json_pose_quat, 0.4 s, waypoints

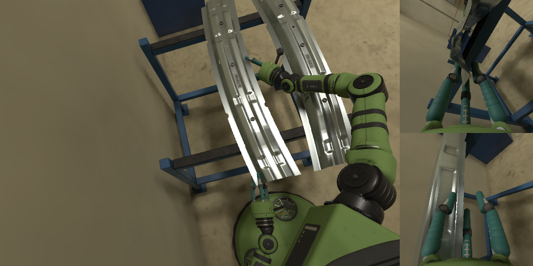R 567 -585 771, 92 -23 -31, -36 -81 -47, 44. L 295 -157 780, 59 -81 -1, -66 -48 -58, 22. Camera 286 -8 1731, 29 -19 -94, -84 -53 -16
{"right": {"position": [0.567, -0.585, 0.771], "rotation": [0.080, -0.753, 0.299, -0.581], "gripper": 0.044}, "left": {"position": [0.295, -0.157, 0.780], "rotation": [0.112, 0.505, -0.498, 0.696], "gripper": 0.022}}

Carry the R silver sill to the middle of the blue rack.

{"right": {"position": [0.562, -0.585, 0.769], "rotation": [0.044, -0.776, 0.280, -0.564], "gripper": 0.045}, "left": {"position": [0.296, -0.147, 0.776], "rotation": [0.106, 0.509, -0.501, 0.692], "gripper": 0.036}}
